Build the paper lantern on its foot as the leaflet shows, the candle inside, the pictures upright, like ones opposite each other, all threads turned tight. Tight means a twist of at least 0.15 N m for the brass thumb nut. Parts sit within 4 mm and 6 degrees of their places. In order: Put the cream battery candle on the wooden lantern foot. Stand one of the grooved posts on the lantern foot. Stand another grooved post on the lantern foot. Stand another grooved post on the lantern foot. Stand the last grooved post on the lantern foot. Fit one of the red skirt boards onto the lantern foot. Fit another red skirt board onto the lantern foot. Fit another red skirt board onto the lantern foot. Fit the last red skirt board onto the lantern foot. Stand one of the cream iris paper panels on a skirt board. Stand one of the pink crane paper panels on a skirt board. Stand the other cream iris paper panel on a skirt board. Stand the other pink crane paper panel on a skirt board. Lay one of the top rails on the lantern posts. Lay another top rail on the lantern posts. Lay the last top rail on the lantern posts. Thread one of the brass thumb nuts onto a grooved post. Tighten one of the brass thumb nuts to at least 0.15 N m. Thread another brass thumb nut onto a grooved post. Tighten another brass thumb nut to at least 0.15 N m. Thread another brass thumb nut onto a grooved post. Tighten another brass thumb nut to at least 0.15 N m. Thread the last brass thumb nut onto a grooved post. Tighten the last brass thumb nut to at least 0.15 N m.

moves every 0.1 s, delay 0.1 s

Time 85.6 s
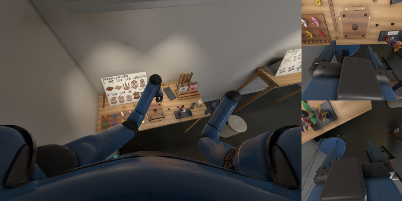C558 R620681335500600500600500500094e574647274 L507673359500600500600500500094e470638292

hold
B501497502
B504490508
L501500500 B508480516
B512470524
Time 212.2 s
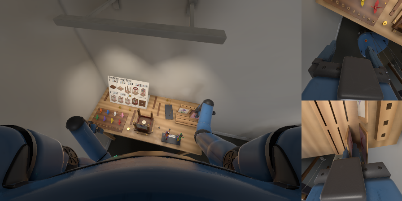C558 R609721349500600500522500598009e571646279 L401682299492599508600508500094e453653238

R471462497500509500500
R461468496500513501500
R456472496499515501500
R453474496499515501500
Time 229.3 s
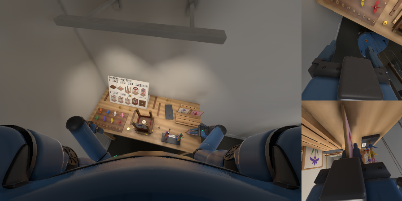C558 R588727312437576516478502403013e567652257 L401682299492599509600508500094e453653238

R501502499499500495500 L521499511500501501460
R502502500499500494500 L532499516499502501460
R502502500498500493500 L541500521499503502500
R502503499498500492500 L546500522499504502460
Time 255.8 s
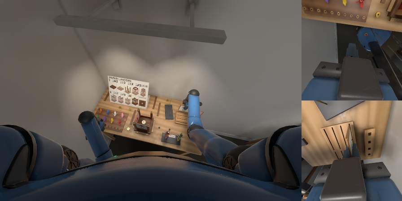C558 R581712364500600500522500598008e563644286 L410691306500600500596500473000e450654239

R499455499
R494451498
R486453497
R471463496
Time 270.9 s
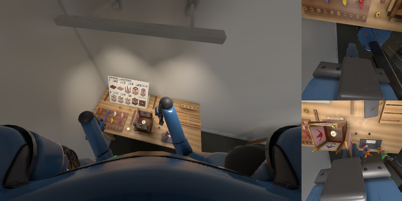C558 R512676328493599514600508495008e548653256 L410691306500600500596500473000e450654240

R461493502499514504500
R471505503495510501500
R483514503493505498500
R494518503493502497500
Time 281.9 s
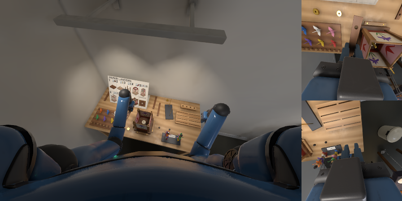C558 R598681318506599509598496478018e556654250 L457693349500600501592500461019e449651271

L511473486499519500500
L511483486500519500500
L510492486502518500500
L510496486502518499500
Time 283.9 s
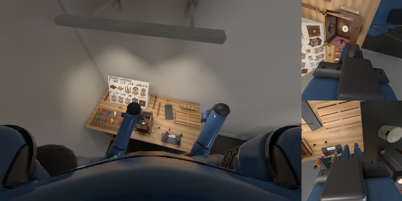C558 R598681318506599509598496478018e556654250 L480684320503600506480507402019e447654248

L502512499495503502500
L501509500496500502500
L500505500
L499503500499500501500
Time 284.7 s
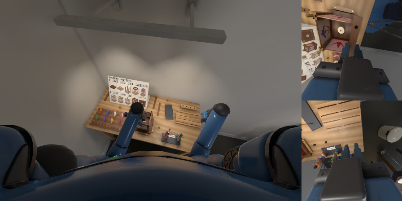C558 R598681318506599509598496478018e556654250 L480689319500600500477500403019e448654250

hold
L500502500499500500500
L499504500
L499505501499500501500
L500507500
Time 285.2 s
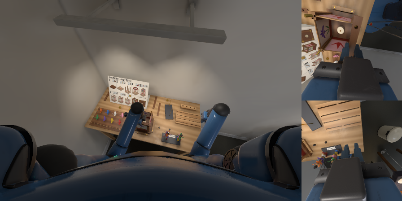C558 R598681318506599509598496478018e556654250 L480690319500600499477499403019e448654250

L500508500
L500510500
L500511500
L500510500
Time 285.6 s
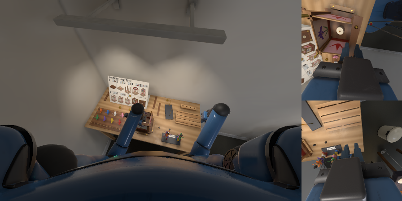C558 R598681318506599509598496478018e556654250 L480695319499600499477498403019e447654250

L500509499
L500507499500500500510
L500504500
hold
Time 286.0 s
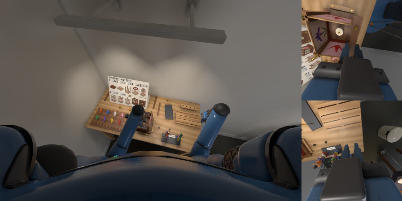C558 R598681318506599509598496478018e556654250 L480698319499600499477498403027e447654249

hold
hold
hold
L500492500
L500484499
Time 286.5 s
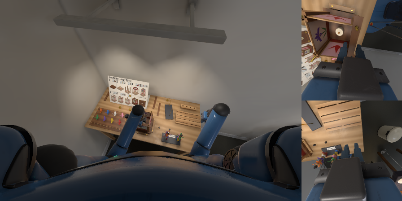C558 R598681318506599509598496478018e556654250 L480698319499600498477498403029e447654249

L500479499501500499500
L500477500502500499500
L500481500503500499500
L500488500504500498500
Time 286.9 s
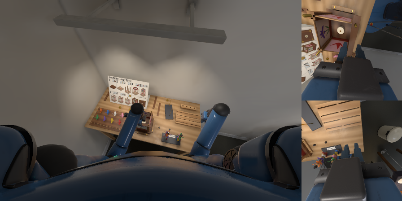C558 R598681318506599509598497478018e556654250 L480688319500600501477501403029e447654249

L499494500
hold
hold
hold
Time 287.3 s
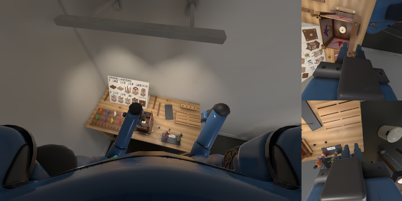C558 R598681318506599509598496478018e556654250 L480686319502600504477504403029e447654248

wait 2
B501502493
B502506482
L500500500 B504511470
B506515458
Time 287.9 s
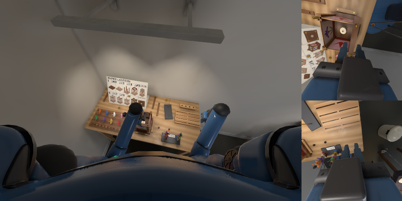C558 R598681318506599509598497478018e555654250 L480686319502600504477504403029e446654250

B508518447
B509520439
B510522433
B511524428
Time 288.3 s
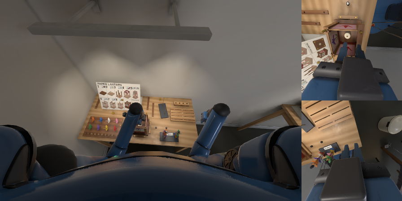C558 R598681318506599509598496478018e556654249 L480686319502600504477504403029e447654251

B511525426
B511524425
B511523428
B510522433
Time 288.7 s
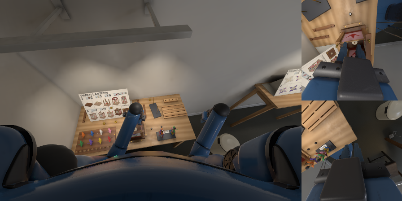C558 R598681318506599509598497478018e556654249 L480686319502600504477504403029e447654251

B509520439
B507517448
B505514459
B504510471
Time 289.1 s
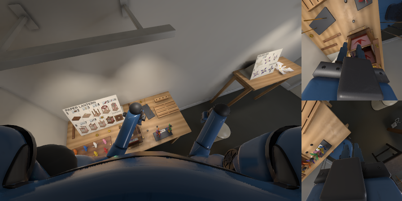C558 R598681318506599509598496478018e556654249 L480686319502600504477504403029e447654249

B503506483
hold
hold
hold
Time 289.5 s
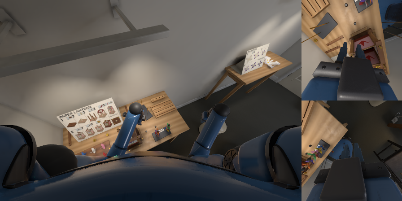C558 R598681318506599509598496478018e557654250 L480686319502600504477504403029e447654248

hold
hold
hold
L497506509499504500500
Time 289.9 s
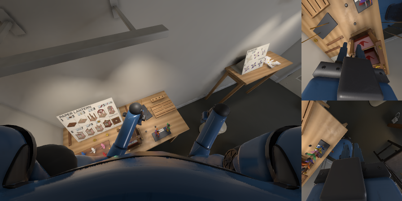C558 R598681318506599509598497478018e556654250 L480686319502600504477504403029e447654249

L494513520498508501500
L491520531498512502500
L488526539498516502500
L484529542499519501500
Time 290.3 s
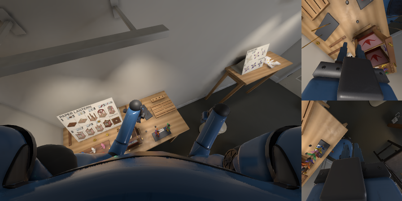C558 R598681318506599509598496478018e556654250 L477693330501600501463501407029e450653258

L480530541500519500500
L476530538501519500500
L473530535501519500500
L469530531501519500500
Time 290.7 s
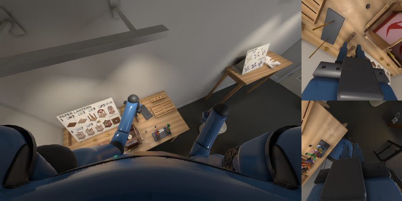C558 R598681318506599509598496478018e556654250 L468707347501600499438500421029e451650271

L466531528501519500500
L462531525501519501500
L460530522501519501500
L462530519501518500500
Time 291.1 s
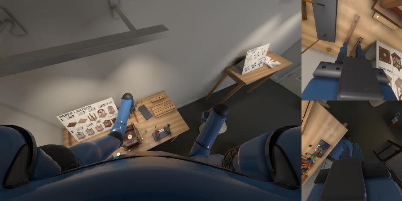C558 R598681318506599509598497478018e556654250 L452721359500600499418500442029e447646282

L466529515501515500500
L477525509501509500500
L490519503501504500500
L497513501501502501500
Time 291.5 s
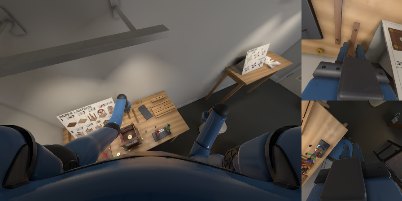C558 R598681318506599509598496478018e557654250 L440733364501600499409501459029e444642292

L499508500
L500504500
L500502500
hold
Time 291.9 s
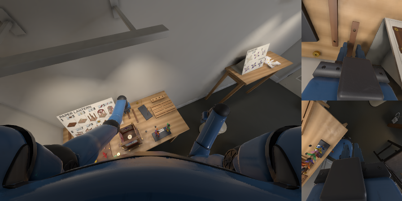C558 R598681318506599509598497478018e556654250 L440736364500600500409500460029e443641294

L500500500
hold
hold
L500508499
L500517499
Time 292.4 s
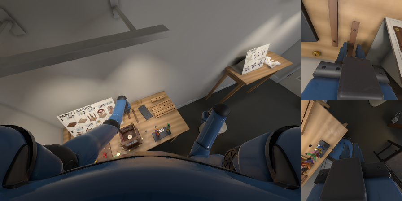C558 R598681318506599509598496478018e556654250 L440737364500600500409500460029e443640295

L500517500
L500512500
L500506499
hold
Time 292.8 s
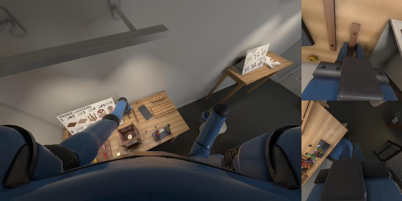C558 R598681318506599509598496478018e556654250 L440743364500600500409500460029e443635301

hold
L500499500500500500471
hold
hold
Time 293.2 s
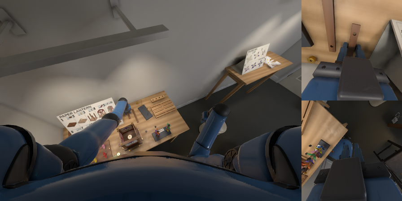C558 R598681318506599509598497478018e556654250 L440743364500600500409500460029e443635302

hold
hold
hold
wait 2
L500492500
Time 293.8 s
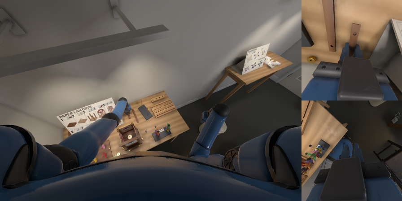C558 R598681318506599509598496478018e556654250 L440743364500600500409500460019e443635301

L500483500
L500476499
L500472499
L500477499
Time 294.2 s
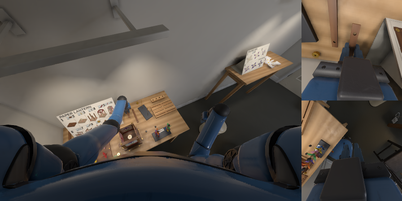C558 R598681318506599509598496478018e556654250 L440734364500600500409500460019e443642291

L500485499
L500491500
L500494501
hold
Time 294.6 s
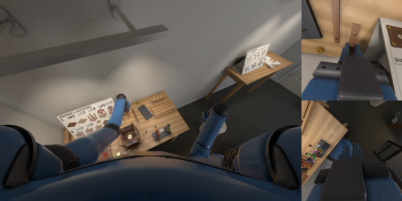C558 R598681318506599509598496478018e556654250 L440729364500600500409500460019e444643289

L500498500
hold
hold
hold
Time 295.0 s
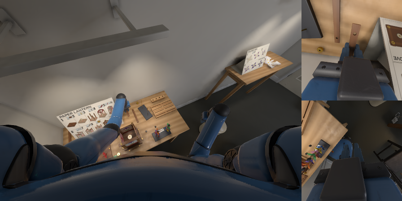C558 R598681318506599509598496478018e556654250 L440728364500600500409500460019e444643289

hold
L503495496500496500500
L507489492500491500500
L512483488500487500500
L515478485500484500500
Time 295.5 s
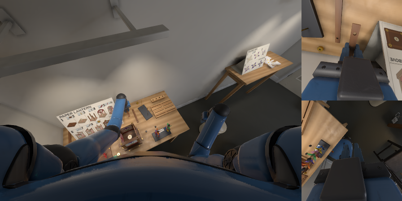C558 R598681318506599509598496478018e556654250 L442725362500600500413500451019e445646283

L516477483500482500500
L516477483500482500500
L515476482500482500500
L513476482499481500500
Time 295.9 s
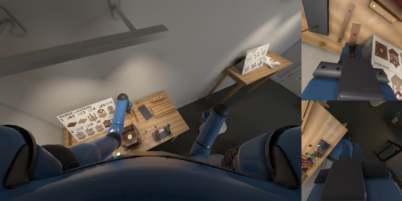C558 R598681318506599509598497478018e556654250 L449715355500600501429500430019e447650273

L512476482499481500500
L511476482499481500500
L509476481500481500500
L506476481500482500500
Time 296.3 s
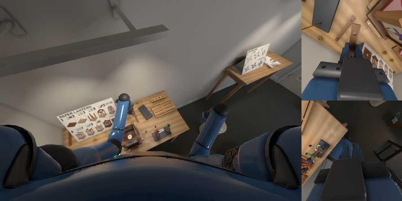C558 R598681318506599509598496478018e556654250 L454704346499600500452500412019e448652266

L505477480499482499500
L505477480499481499500
L503476479499481500500
L501477479500482500500
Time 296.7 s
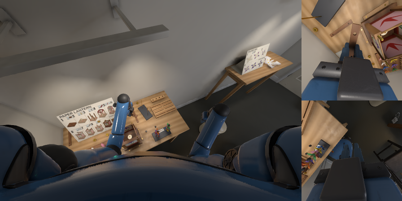C558 R598681318506599509598496478018e556654250 L456694338500600500479500402019e447653259

L500480480503483499500
L498484479505483499500
L496489478504482499500
L495493478503482499500
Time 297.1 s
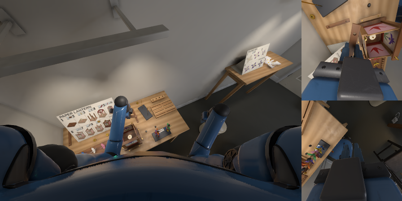C558 R598681318506599509598497478018e556654250 L456685328500600506506506400019e446654249

L494494478503482498500
L494495479503482498500
L495501481500484499500
L496508484496488500500
